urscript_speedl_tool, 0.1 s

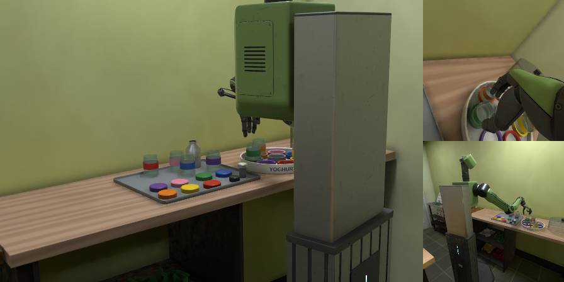R 128 359 1857, 0 100 1, 39 0 92, 57, tips 15 10 124, 24 82 126, 7 83 126, -10 41 61. Base. Camera 496, -1 21 98, 100 3 0

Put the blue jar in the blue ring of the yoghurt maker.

speedl(in_tool([0.126, -0.130, 0.001, 0.02, -0.03, -0.61]), a=5)
rq_move(103)
set_thumb([0.000, 0.000, 0.000])
set_index([0.000, 0.000, 0.000])
set_middle([0.000, 0.000, 0.000])
set_ring([0.000, -0.003, 0.009])
set_base([0.000, 0.000, 0.00])
